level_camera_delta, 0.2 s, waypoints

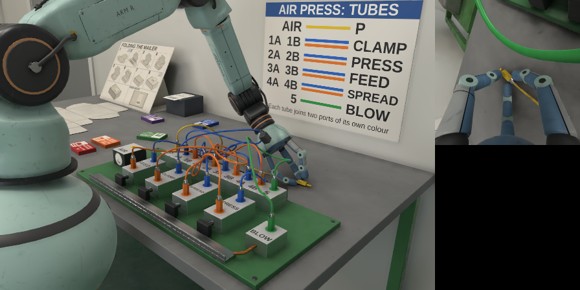R 204 400 870, 51 70 -50, -50 72 48, 21, tips 0 -20 147, 15 8 146, -15 8 146. Base. Camera 406, 0 34 94, 100 0 0

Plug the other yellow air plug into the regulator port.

R502508498500500500521t500500500i511511504m489511505 B500500500
